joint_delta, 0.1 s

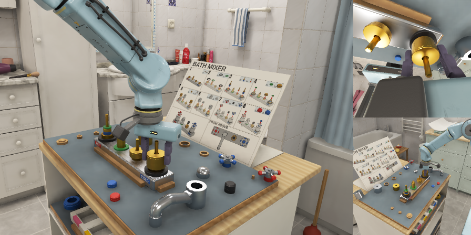R joints 3 29 -3 104 -13 55 -50, 550 -47 886, 0 0 -100, 47 -88 0, 46. Torso joints 421. Base. Camera 188 -541 1179, 64 70 -30, 75 -66 4

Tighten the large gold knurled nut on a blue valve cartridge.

R438517418477552515730491 B500500500
